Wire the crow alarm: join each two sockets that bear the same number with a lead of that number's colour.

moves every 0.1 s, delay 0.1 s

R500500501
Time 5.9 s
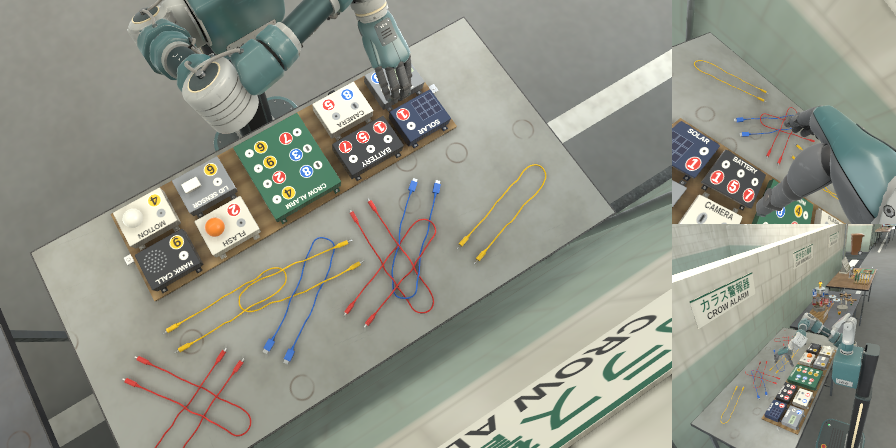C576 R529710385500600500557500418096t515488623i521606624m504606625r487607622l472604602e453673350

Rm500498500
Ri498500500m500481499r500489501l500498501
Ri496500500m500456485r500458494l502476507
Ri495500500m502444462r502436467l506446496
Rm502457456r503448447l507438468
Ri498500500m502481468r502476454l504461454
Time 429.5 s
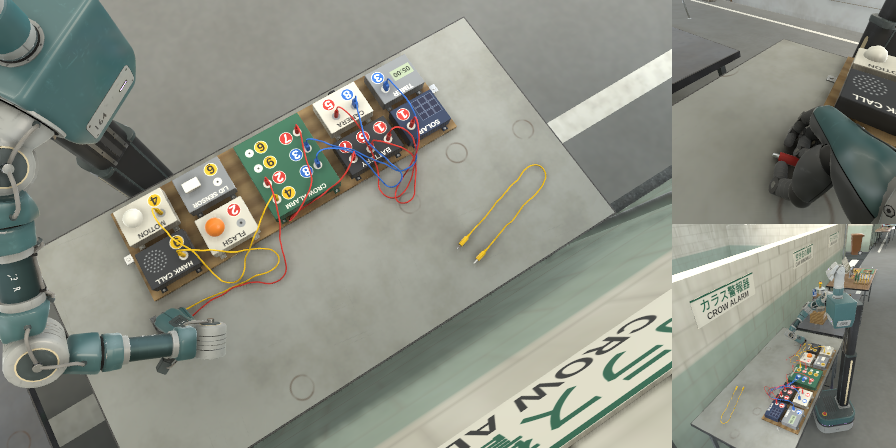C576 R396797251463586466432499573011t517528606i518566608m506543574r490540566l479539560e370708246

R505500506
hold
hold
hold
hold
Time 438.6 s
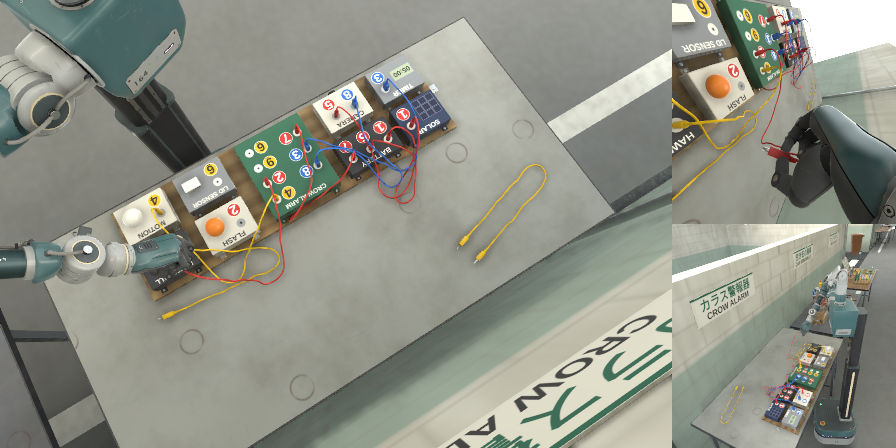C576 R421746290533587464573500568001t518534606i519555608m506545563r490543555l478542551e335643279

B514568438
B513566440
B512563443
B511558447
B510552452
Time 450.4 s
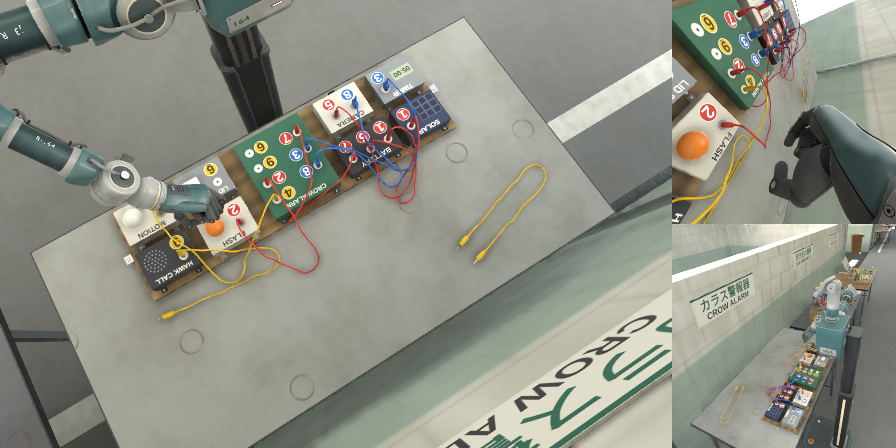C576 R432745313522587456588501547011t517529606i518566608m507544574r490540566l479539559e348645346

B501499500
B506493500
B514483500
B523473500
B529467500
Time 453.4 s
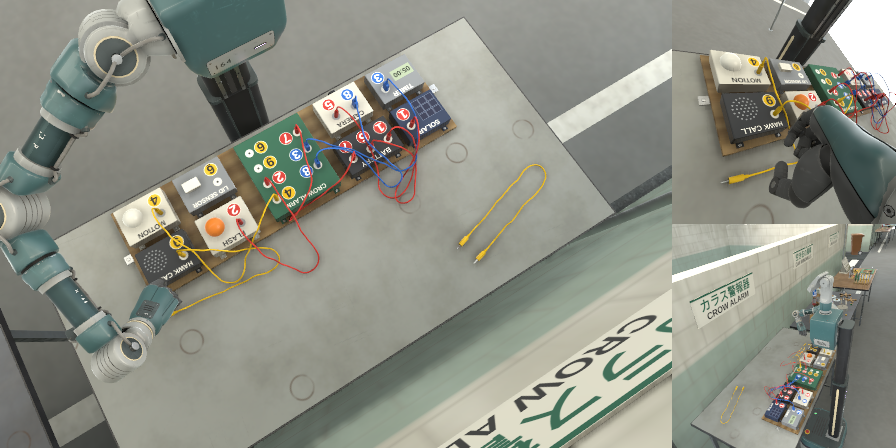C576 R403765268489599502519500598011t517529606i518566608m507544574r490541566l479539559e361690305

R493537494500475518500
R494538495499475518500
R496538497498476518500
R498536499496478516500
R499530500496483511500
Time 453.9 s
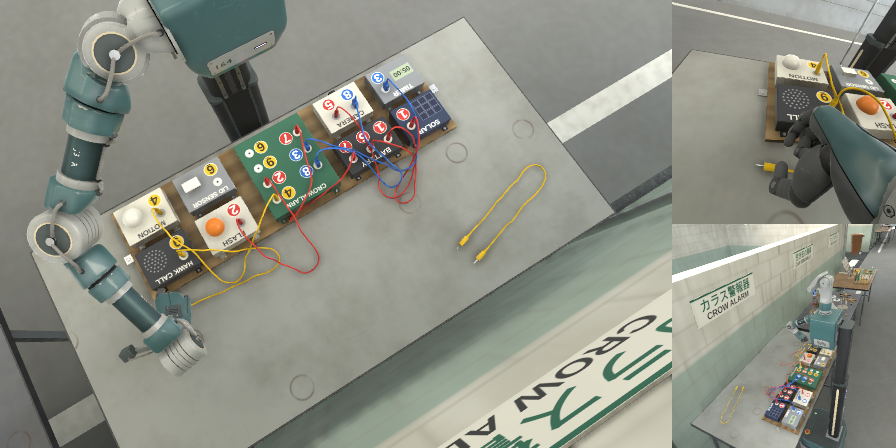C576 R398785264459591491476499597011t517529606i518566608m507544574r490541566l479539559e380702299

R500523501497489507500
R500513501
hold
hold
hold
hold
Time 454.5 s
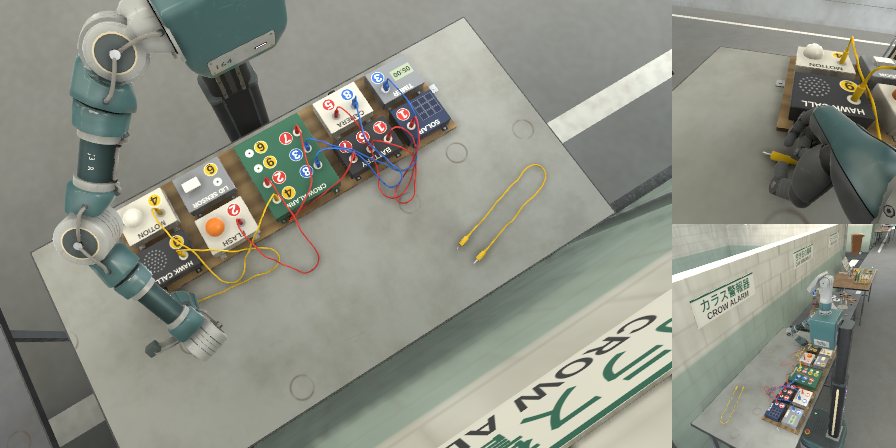C576 R398793264453587482463500593011t517529606i518566608m507544574r490541566l479539559e387708299

hold
R501499503
hold
R500499502
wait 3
R501501502500499500500
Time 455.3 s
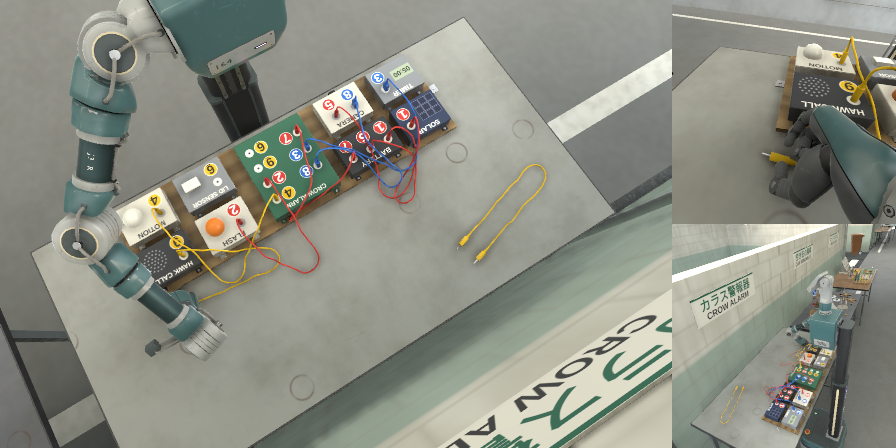C576 R398793264453587482463500593011t517529606i518566608m507544574r490541566l479539559e387708299

R501504504500498500500
R500505505500498500500
R500504504
R500504502500499500500
R500504502
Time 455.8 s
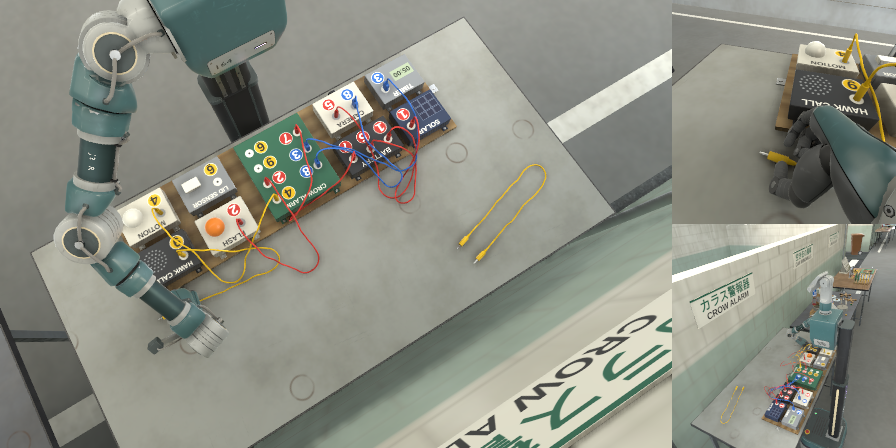C576 R398795265454587481461500592011t517529606i518566608m507544574r490541566l479539559e387708299

R500504502
R500504502
R501504501
R501504501
R501504501
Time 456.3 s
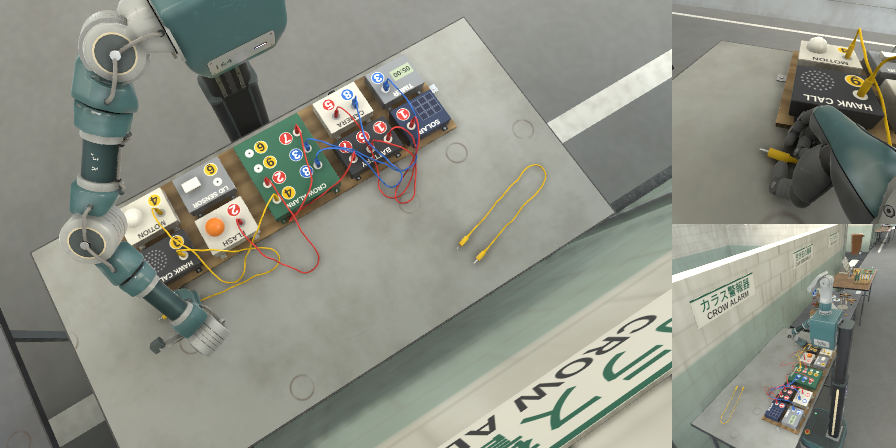C576 R398798265454587481461500592011t517529606i518566608m507544574r490541566l479539559e389710300

R500504501
R499503502
R500499502
hold
R500499501
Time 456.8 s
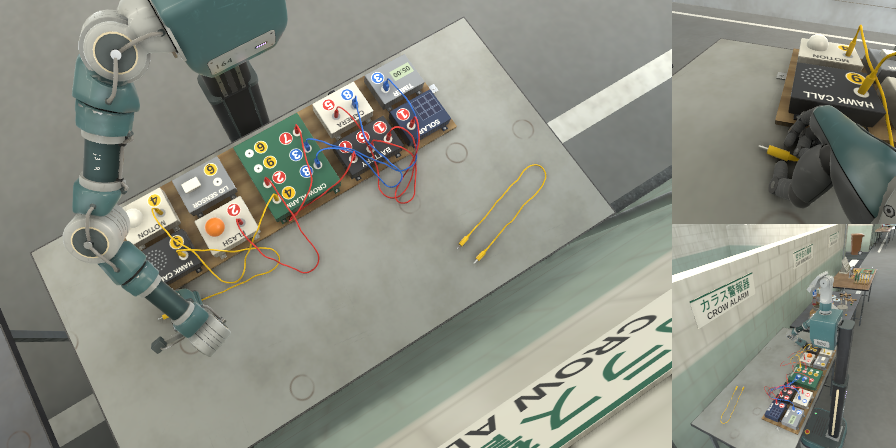C576 R398799265454587481461500592011t517528606i518566608m507544574r490541566l479539559e390710300

hold
hold
hold
Rt500504500i500496500
Rt500505500i500495500
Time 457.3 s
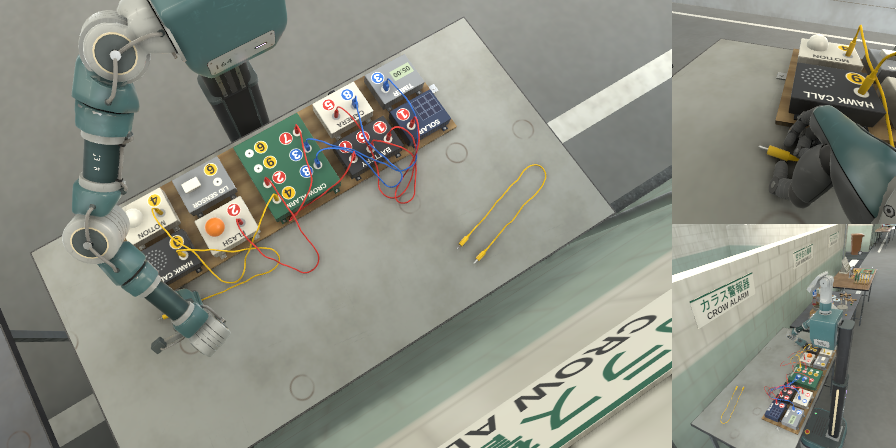C576 R398799265454587481461500592011t517529606i518566608m507544574r490541566l479539559e390710300

Ri500495500
Ri501495500
Ri501495500
Rt500501500i501495500
Rt500502500i500495500
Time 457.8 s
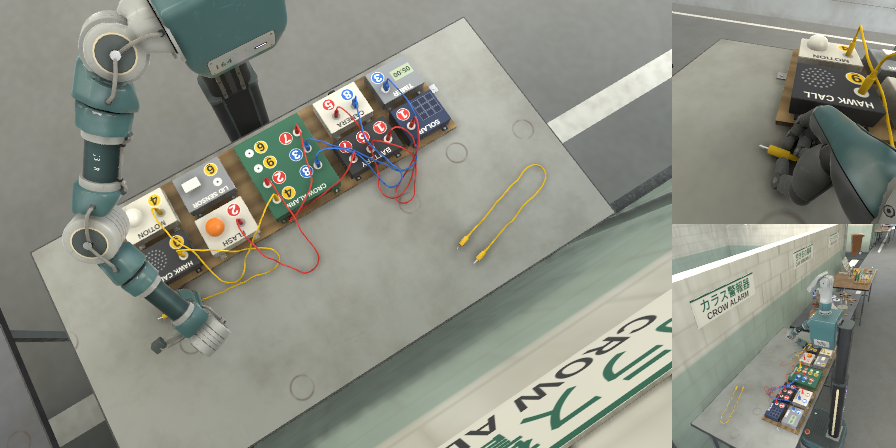C576 R398799265454587481461500592003t517534606i519558608m507544574r490541566l479539559e390710300

Rt501503498i501495497
Rt501510494i502489493m500500497r500500497l500500498
Rt502517490i503484489
Ri503484490m500500497l500500497
Rm500500497r500500497
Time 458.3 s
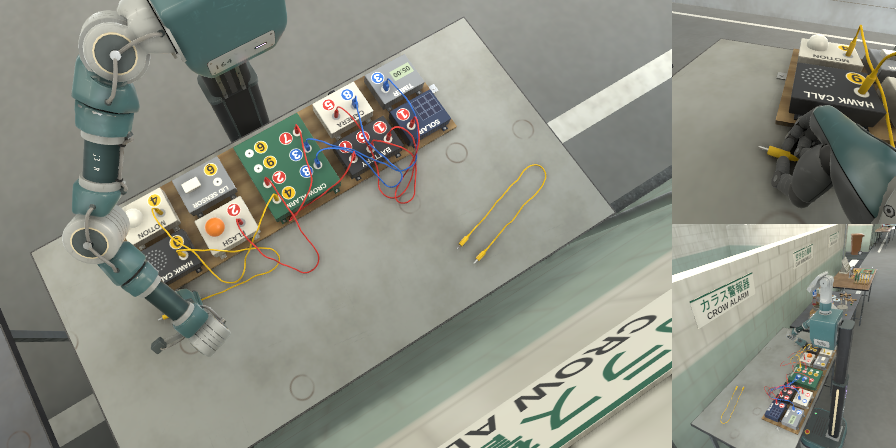C576 R398799265454587481461500592000t518535606i519556608m507544571r490540563l479539557e390710300

R500498502m500500497l501501498
R500496502t502511494i502489493m500500497r500500497l501501498
R500492501t501507497i501492496m500500497r500500497l501501498
R500485501m500500497l500500498
R502477503501500497500m500500497r499500497l500500498
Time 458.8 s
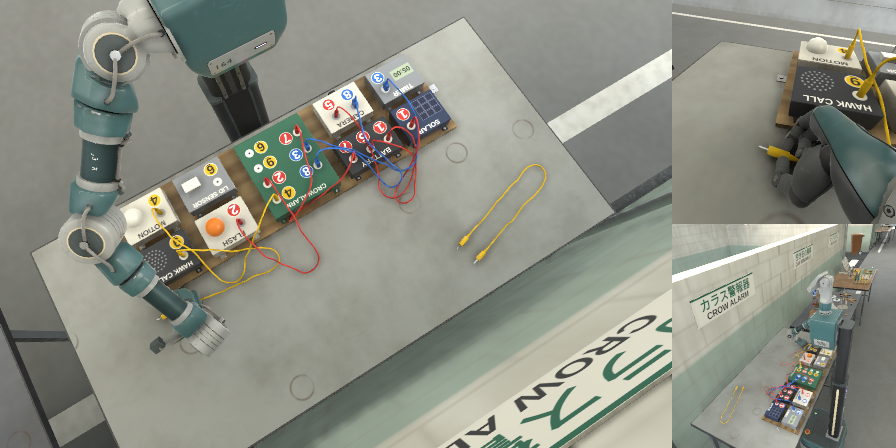C576 R398796265454587481461500592000t518535606i519556608m507544567r491540560l479540554e389709300

R504467507504501490500m500500497l500500498
R506461512507502482500t501509496i502491495m500501498r499501498
R509459519509503477500t501511494i502490493m500501498l500501499
R513461525510503475500t501512493i502488492
R516464530510504474500t502514492i503486491r500502499l500501499
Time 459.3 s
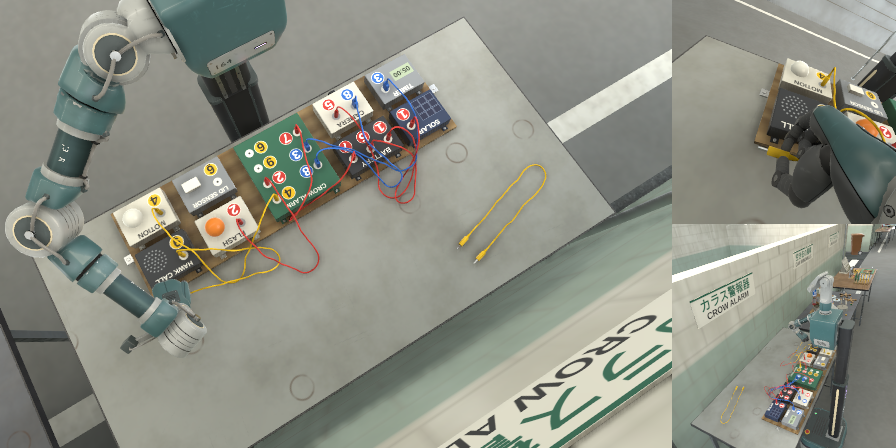C576 R402778271479597491463500593000t517535606i519555608m507545563r490541557l479541552e372699301

R519468534509505474500t502516491i503485490
R522473538508506474500i502484489
R523477540508506475500
R524480542507507476500
R525483543506508477500
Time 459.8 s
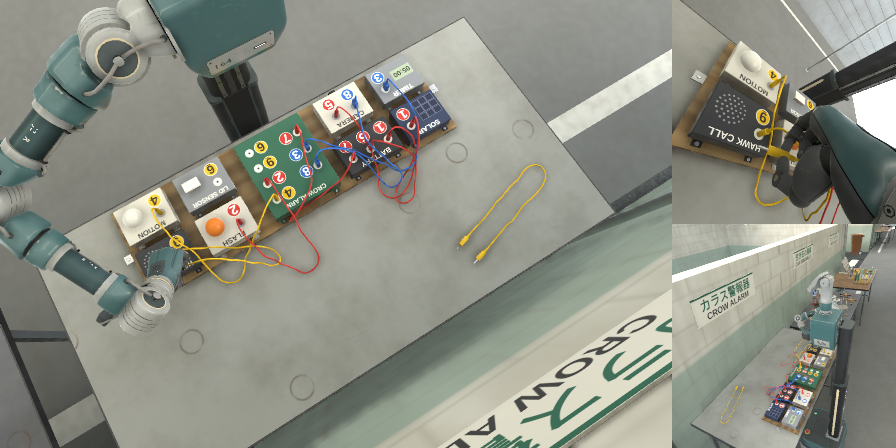C576 R414763291524597506472501596000t517535606i519555608m507545563r490543556l478542551e355686309

R525486545505509478500
R525489546504509479500
R526492546503510480500
R527494547502512481500
R527497548502513482500
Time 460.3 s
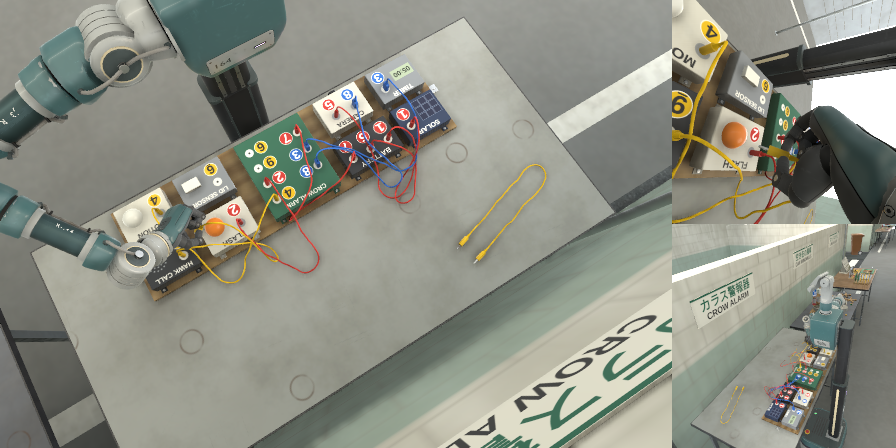C576 R428756314559581506489501599000t517535606i519555608m507545563r490543556l478542551e345673316

R526500548501513483500
R526503547499514485500
R527507547498515487500
R527511548498515488500
R526515547498516490500
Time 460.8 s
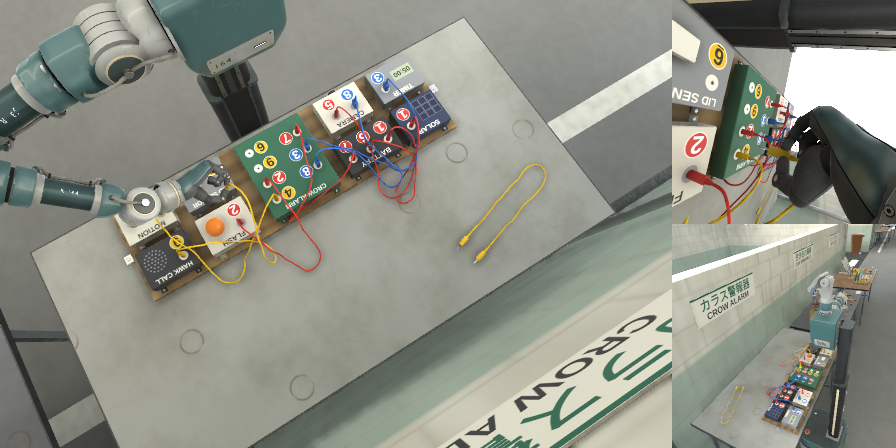C576 R442757339578562488515501599000t517535606i519555608m507545563r490543556l478542551e342670319

R525520544498517492500
R523524539498516493500
R517528531498515496500
R511529522498513498500
R506526512498508499500
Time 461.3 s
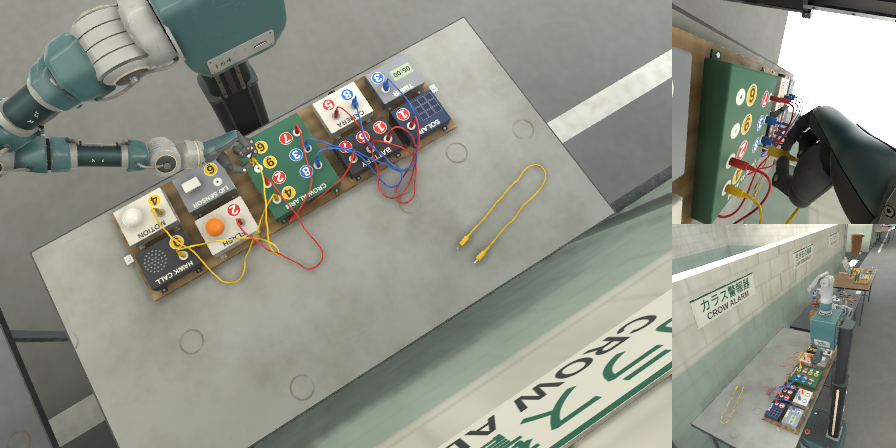C576 R453768357577551463543500590000t517535606i519555608m507545563r490543556l478542551e341693335

R503520505499504499500t502514492i503487491
R502511501t501510495i501491494r500501499
Rt501507497i501493496
hold
hold
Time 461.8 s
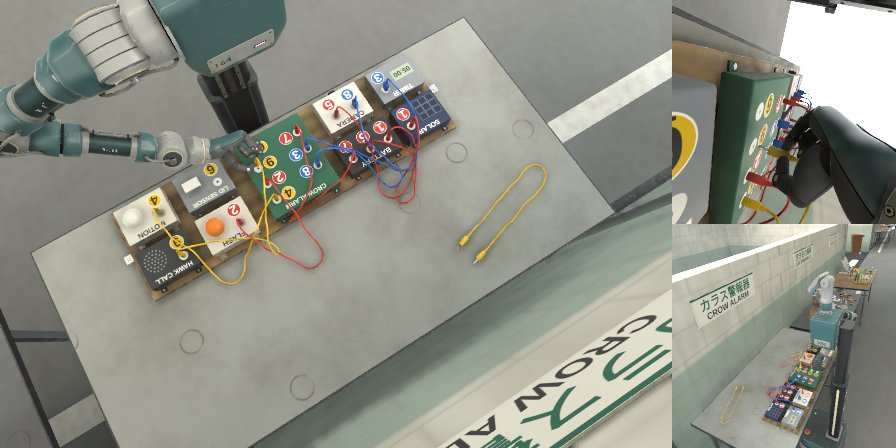C576 R454775359576550458548501588000t517535606i519555608m507545563r490543556l478542551e341702349

Rt501508496
hold
R502500500i502492495
R502500499t501509496
Ri502491495
Rt501509495
hold
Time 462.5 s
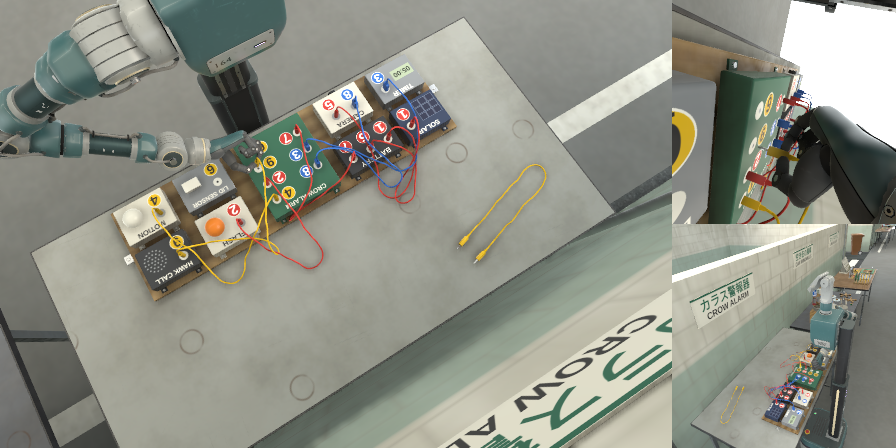C576 R454775359576550458548501588000t517535606i520556608m507545563r490543555l478542551e341702348

hold
R502501500500501498500
R504503499501501496500e502505507
R504504500501500496500
hold
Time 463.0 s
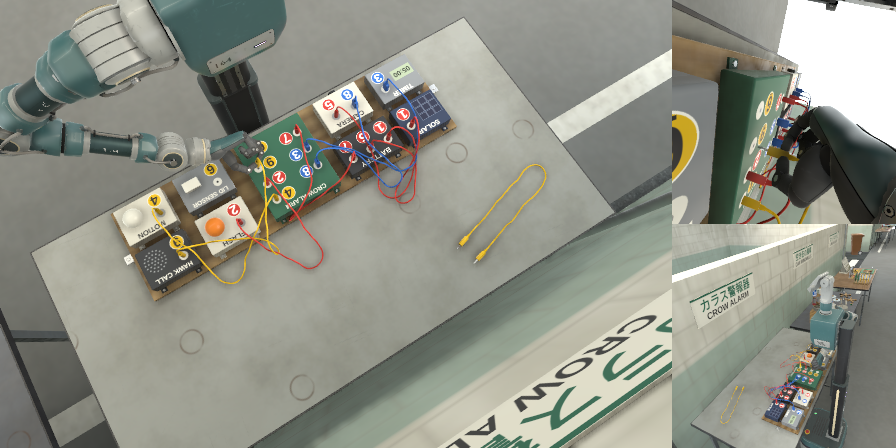C576 R454776359577548458549499587000t517535606i520555608m507545563r490543555l478542551e341703350

R502500500
hold
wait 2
R500501500499500500500
R500503500
R500504500
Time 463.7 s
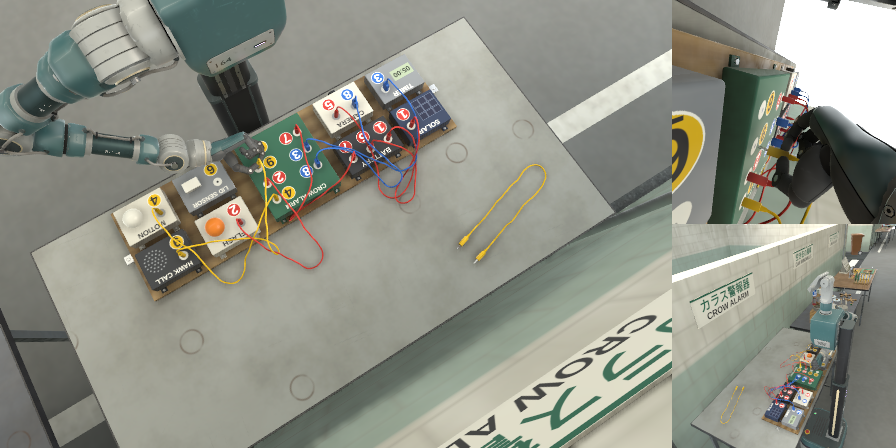C576 R455776358578546458549498587000t517535606i520555608m507545563r490543555l478542551e342703350

R501504500
hold
hold
hold
R501500501499500497500t502514493i502487492
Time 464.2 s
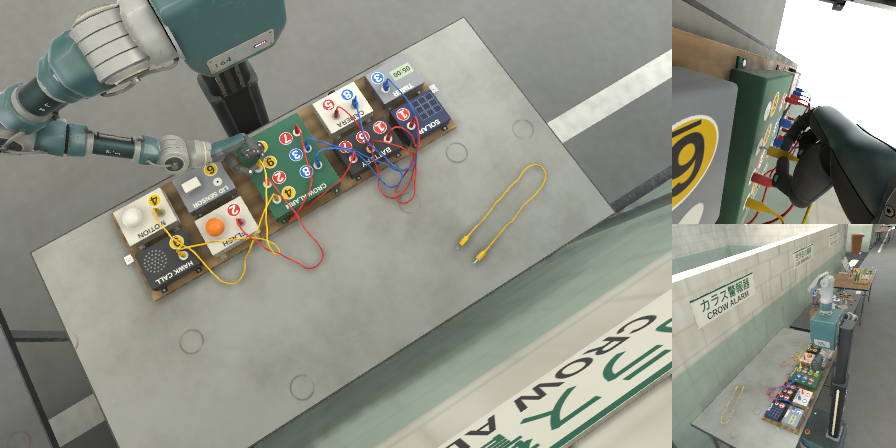C576 R455777358578546458549498587000t517535606i520555608m507545563r490543555l478542551e342704351

R499501501499500494500t502515492i502486491
R498501502499500492500t502516492
R499501502499500492500t503517490i503484490
R499502501499500492500t504519488i504482488
R499502501499500493500t504522486i504480486
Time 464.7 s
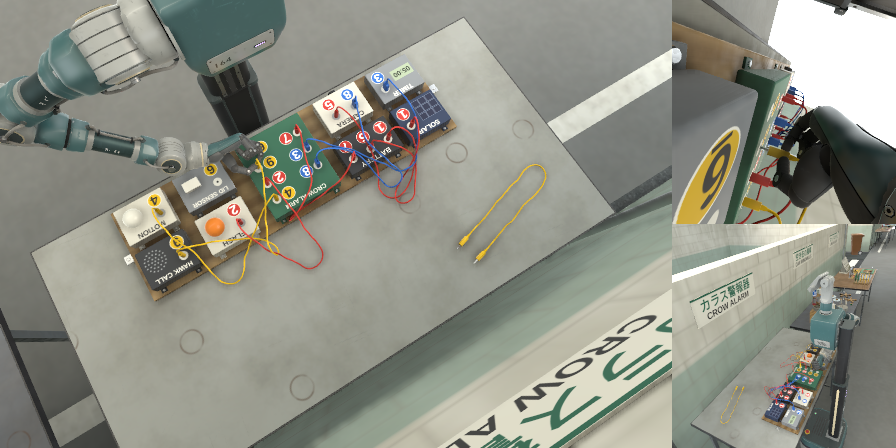C576 R454777359582537457548494587000t517535606i519555608m507545563r490543555l478542551e342705357

R500503501499500496500t504524484i504479483
R500505501t505525483i505477482
R501506500
R501507500
R501506500
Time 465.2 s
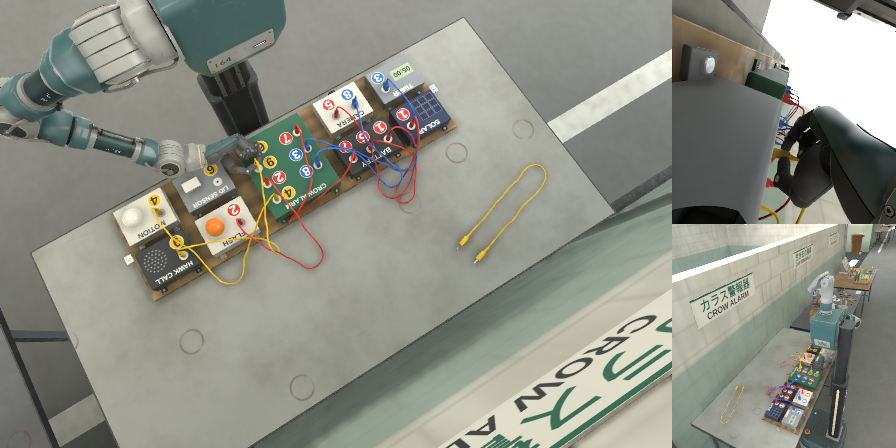C576 R453778359585531457548493588000t516535606i519555608m507545563r490543555l478542551e343707360

R501507500
R501508500
R500510500
R499511500
R499511499
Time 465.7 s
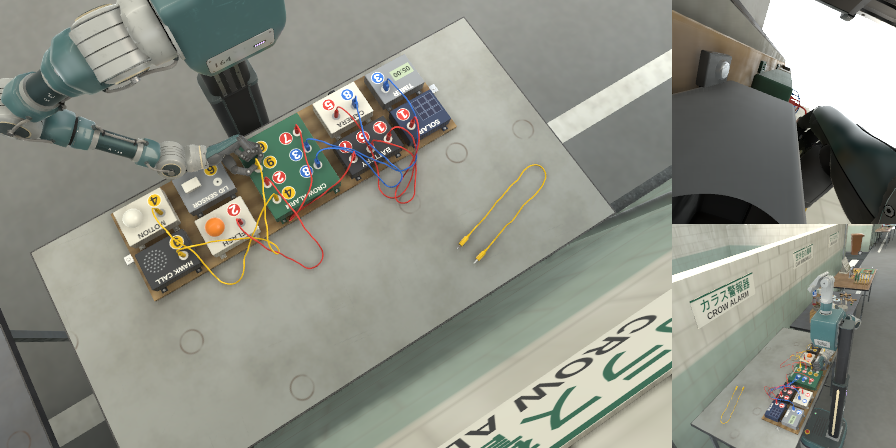C576 R454780359585530457547492588000t514536606i519555608m507545563r490543555l478542551e343708361

R499511499
hold
hold
hold
R499505499
R499501499
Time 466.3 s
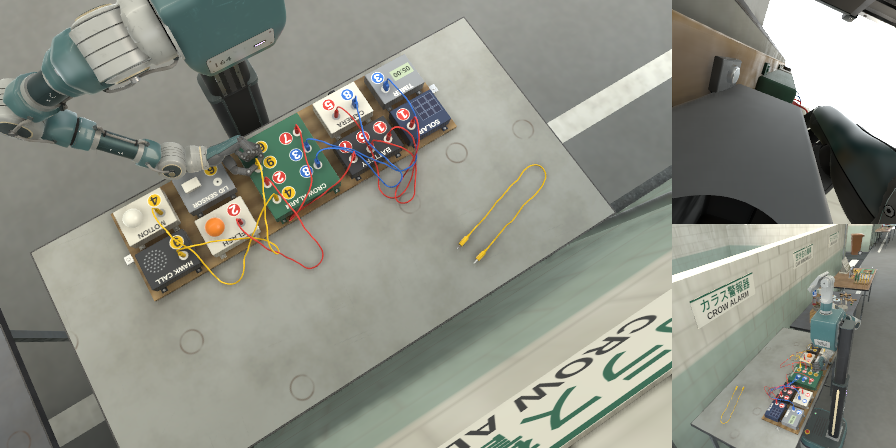C576 R454780359585530457547491588000t512536605i519555608m507545563r490543555l478542551e344709361

hold
R500504499
R500505499
R500506499
R499507499
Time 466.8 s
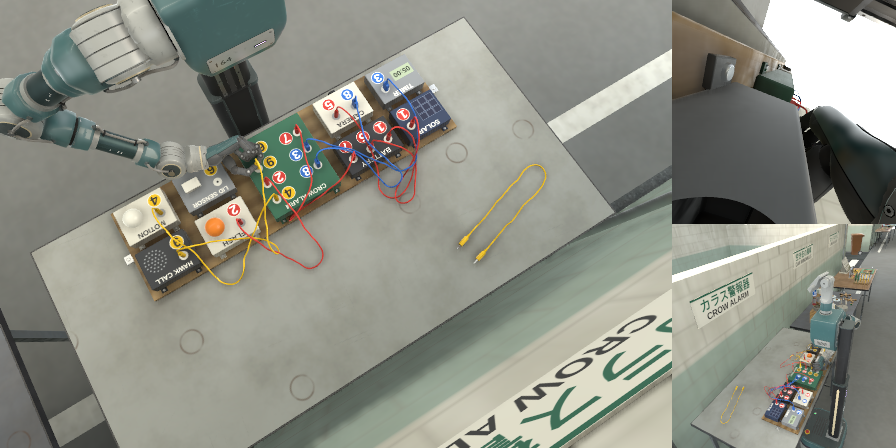C576 R453780359585530457547492588000t513536606i519555608m507545563r490543555l478542551e343708361

R499508499
R499509499
R499510499
R499510499
R499511499
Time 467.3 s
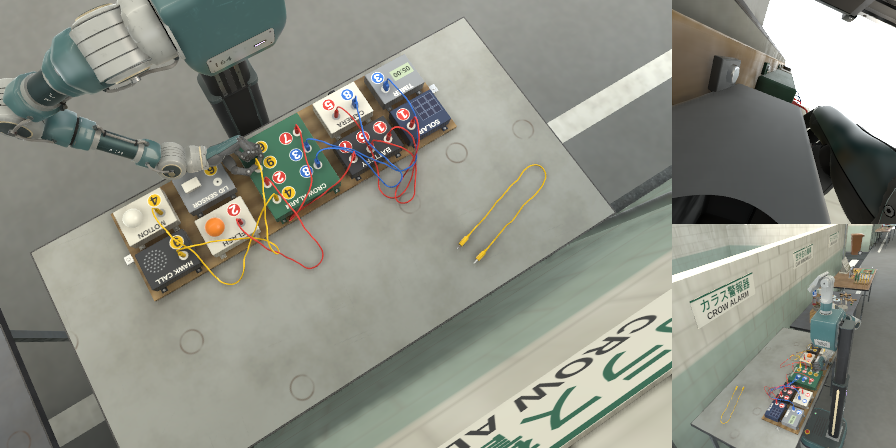C576 R454780359585530457547491588000t512537605i519555608m507545563r490543555l478542551e344708361

hold
R499512499
hold
hold
hold
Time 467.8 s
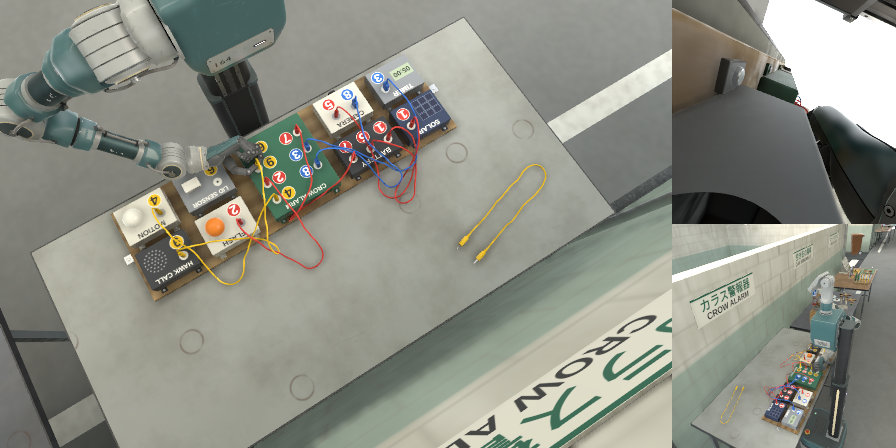C576 R454781359585530457547491588000t510537605i519555608m507545563r490543555l478542551e344709361

R499506499
R499502499
R499502499
R499504499
R499506499
R499507499
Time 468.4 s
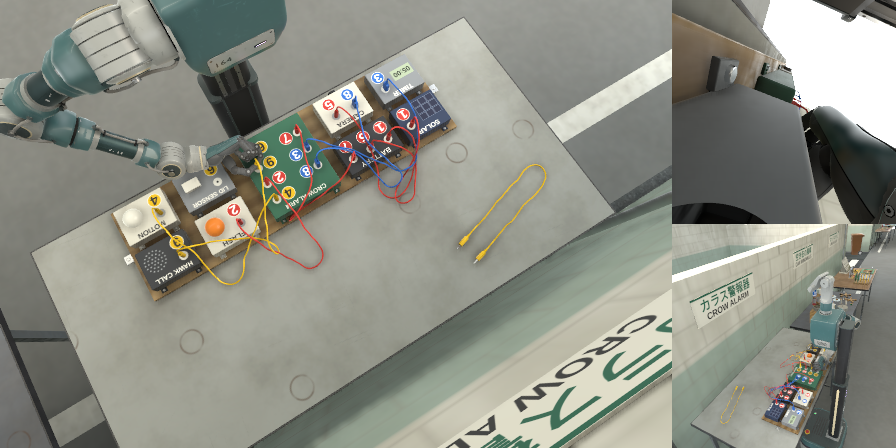C576 R453780359585531457547492588000t512537605i519555609m507545563r490543555l478542551e343708361

R499508499499500502500
R499509499
R499510499
R499511498
R498512498
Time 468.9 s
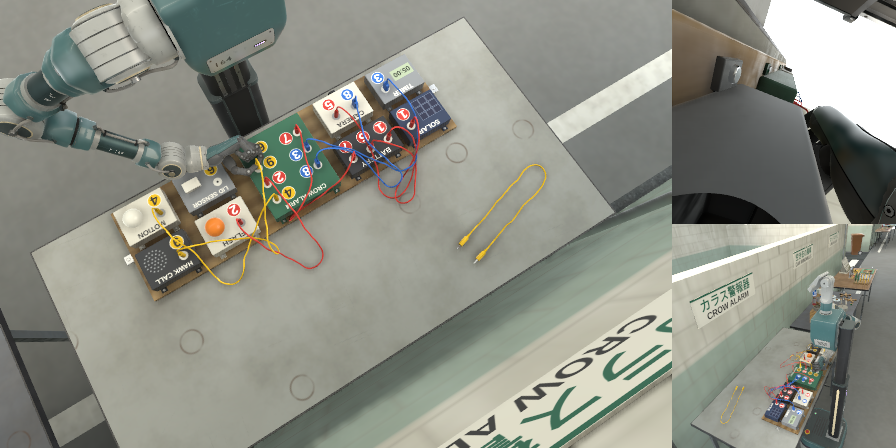C576 R453781359585530457547492588000t511537605i519555609m507545563r490543555l478542551e344708361

R498513498
hold
hold
R499509499
hold
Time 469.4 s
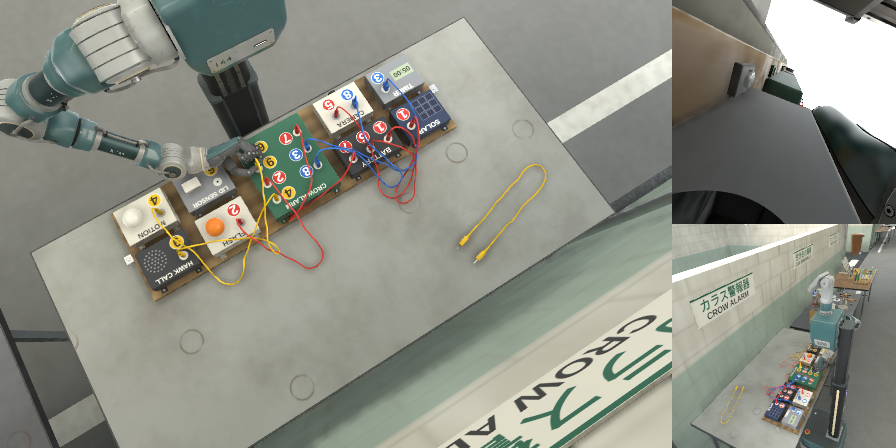C576 R453782359585531457547492588000t511537605i519555609m507545563r490543555l478542551e344709361

hold
R499492499t505513494i503487492
R500476499t500500499i500499500
R502461499t498499499i500500499
R502455500t499499499i500501499
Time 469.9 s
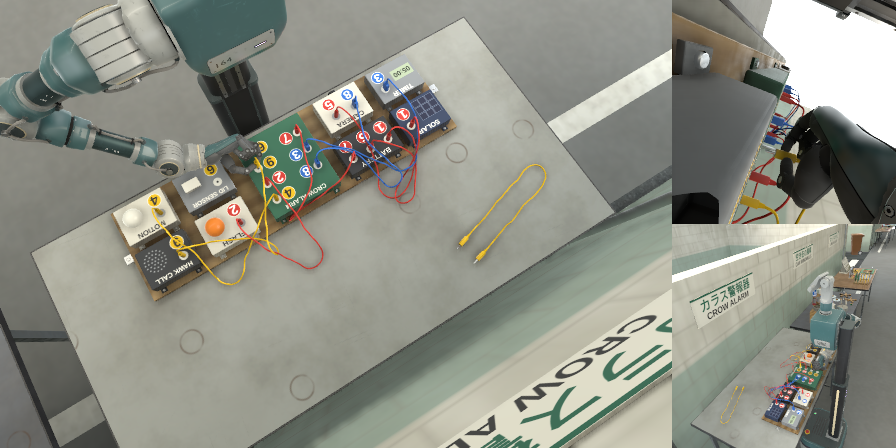C576 R453775358584532457548493588000t511536606i518556609m507545563r490543555l478542551e342706360

R502452501t500498500i500501499
R502454501t500497500i500502500
R502470501t502491502i499510499m500499504r500498504l500499503
Rt504494501i499509499m500499506
Rt505497500i499506499r500498507l501498506
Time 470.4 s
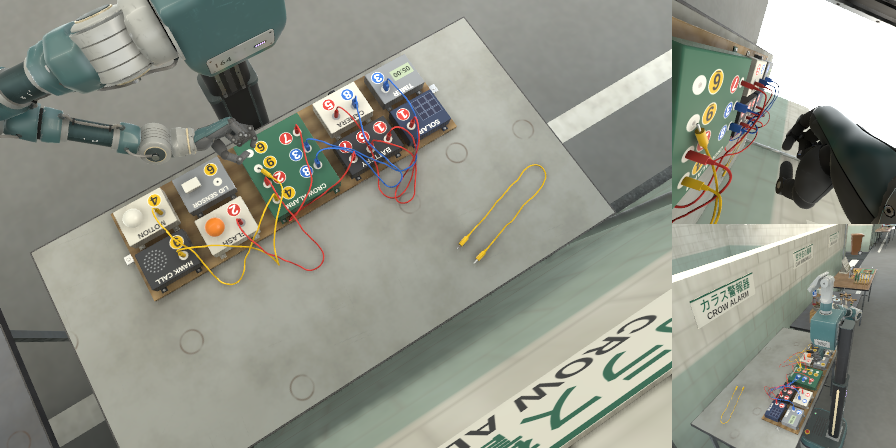C576 R453755358584532457547493588009t512529606i518562608m507544564r490542557l478541552e335692354

Rt504500500m500500506l500499504
Rt503501500m500500506r500500504l500500503
Rr500500502l500500502
Rr500500502
R501501500r500500502
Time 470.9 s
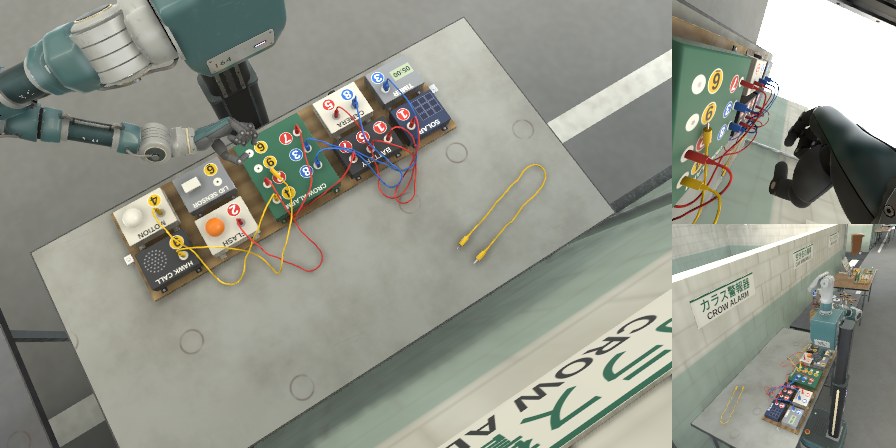C576 R453755358584531457548493588011t517528606i517566608m507544573r490541564l478540558e335692354

Rl501500501
Rr500499501
R502501500
Rl500499501
R505502499502500504500
R512504496505500509500
R515505494506499512500
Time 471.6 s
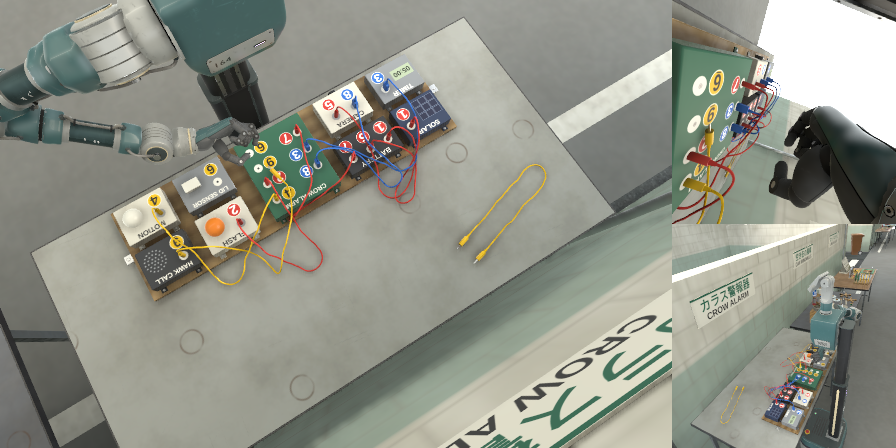C576 R454756358583536457548493588011t517529606i517566608m507544574r490540566l479539560e336693353

R511504495506499512500
R507503497506499512500
R506502498506500511500
R505503497505500511500
R505503498506499512500
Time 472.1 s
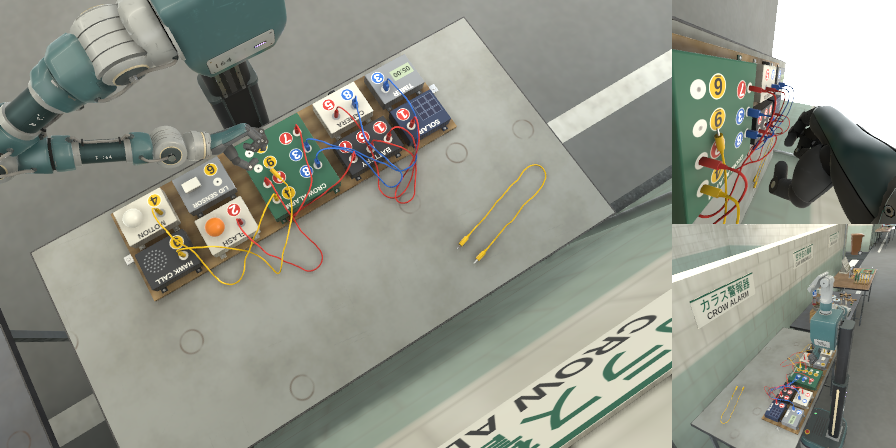C576 R459758356574557463548494587011t517529606i517566608m507544574r490540566l479539560e342694333

R506504498506499513500e519499466
R506504498506499513500e517501474
R506504499507499513500e517502478
R507505498509499516500e522504475
R509508498511499521500e531510472
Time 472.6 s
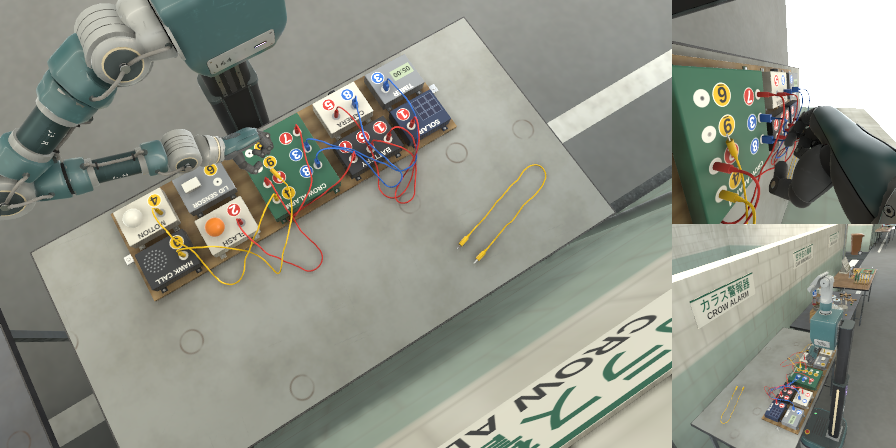C576 R461761355558577472548495588011t517529606i517566608m507544574r490540566l479539560e352695317

R510510498513498525500e538512469
R510510498514498527500
R508510498513499527500
R507511499513499527500
R506511500513499526500
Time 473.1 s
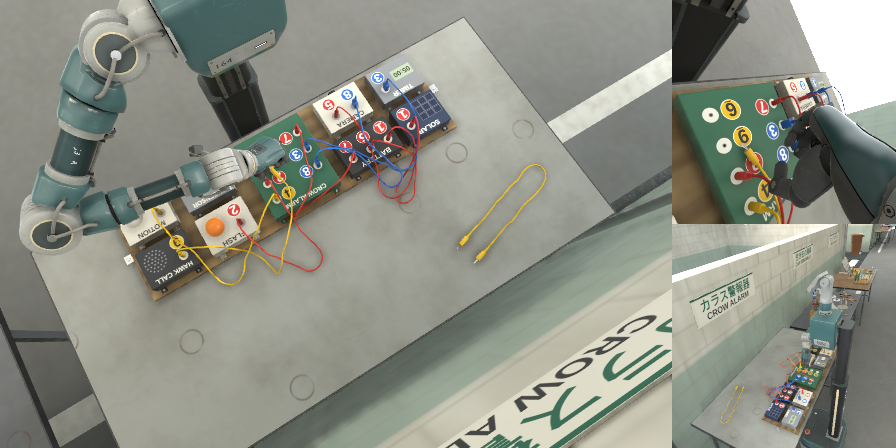C576 R463768355517598493547498588011t517529606i517566608m507544574r490540566l479539560e373701302

R505512500513498526500
R504513500513498526500
R504513501513499526500
R503513502511499524500
R501514502509499520500
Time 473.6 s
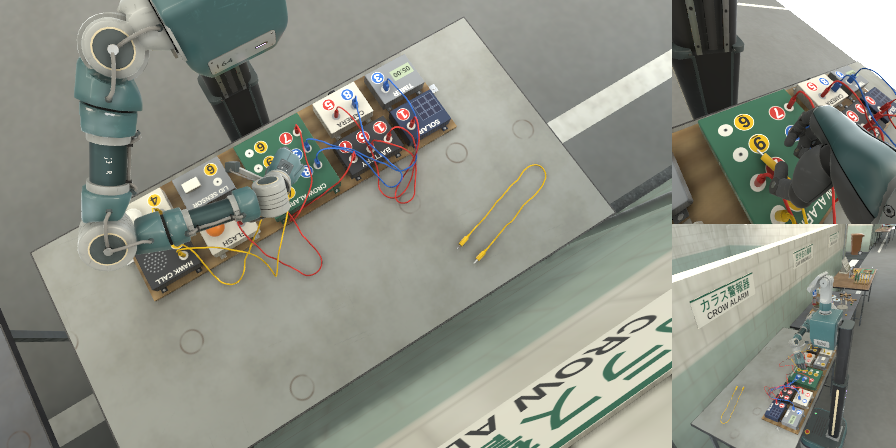C576 R464774355469594516544499590011t517528606i517566608m507544574r490540566l479539560e396707296

R500511502506499513500
hold
Rt501499501
hold
R499501501500501500500
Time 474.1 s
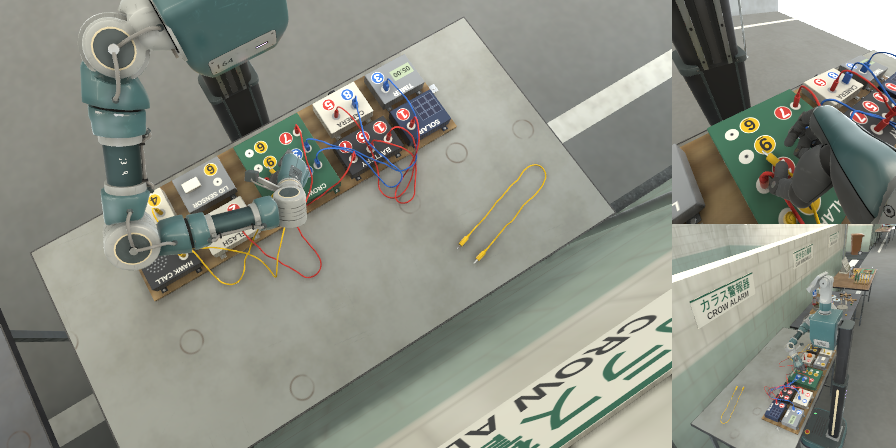C576 R464777355454586522543500590011t517529606i517566608m507544574r490540566l479539560e405711297

hold
hold
R499503503
R498505504
R498506505
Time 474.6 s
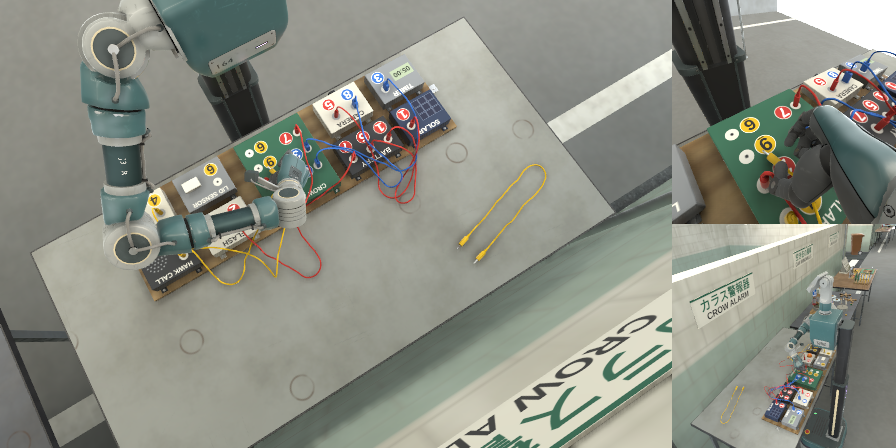C576 R464778355454586522543500590011t517528606i517566608m507544574r490540566l479539560e405711297

R498506505499500499500
R499507503
R499507502t501499501
R499506501
R500506501
